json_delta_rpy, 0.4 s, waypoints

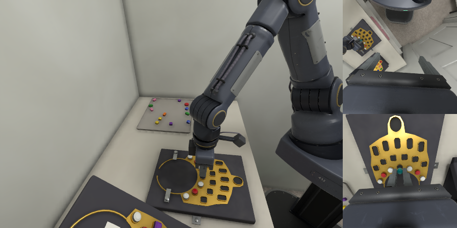R 443 -332 62, 0 0 -100, 76 65 0, 15. L 376 31 467, 0 0 -100, 0 100 0, 110. Base. Camera 722 -117 518, -50 -65 -57, -77 64 -5

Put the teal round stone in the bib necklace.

{"right": {"position": {"x": -0.3, "y": 0.2, "z": -18.0}, "grip": 0.00}, "left": {"position": {"x": 0.2, "y": 0.2, "z": -0.1}}}
